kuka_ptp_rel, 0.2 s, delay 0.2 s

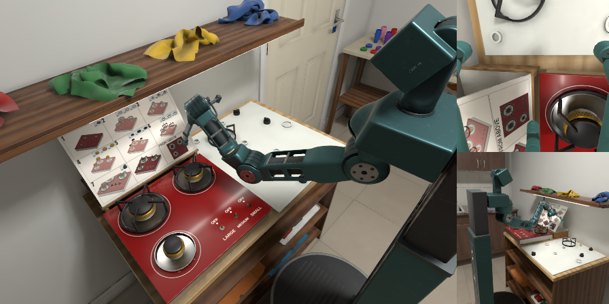R joints -19 58 86 -46 -99 -153, 652 77 184, 24 -21 -95, -78 54 -31, 148, tips 0 -83 152, 72 41 153, -71 41 152. Torso joints 503. Base. Camera -42 585 834, 55 -50 -67, -71 -70 -6

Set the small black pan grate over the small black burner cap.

PTP_REL {A1 4.89, A2 1.18, A3 -4.90, A4 1.86, A5 1.72, A6 0.31}
